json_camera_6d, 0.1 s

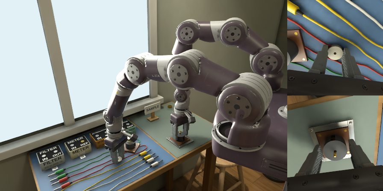R 181 193 1083, 3 90 43, -83 26 -49, 59. L -113 279 973, 4 91 42, -56 37 -74, 33. Camera 675, -3 -91 -42
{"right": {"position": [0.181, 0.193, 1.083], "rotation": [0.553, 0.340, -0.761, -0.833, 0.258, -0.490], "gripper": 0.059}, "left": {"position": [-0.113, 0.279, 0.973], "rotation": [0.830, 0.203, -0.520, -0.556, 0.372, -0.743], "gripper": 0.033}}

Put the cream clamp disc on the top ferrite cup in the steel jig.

{"right": {"position": [0.181, 0.181, 1.078], "rotation": [0.560, 0.337, -0.757, -0.828, 0.261, -0.496], "gripper": 0.059}, "left": {"position": [-0.113, 0.267, 0.969], "rotation": [0.830, 0.203, -0.520, -0.556, 0.372, -0.743], "gripper": 0.022}}
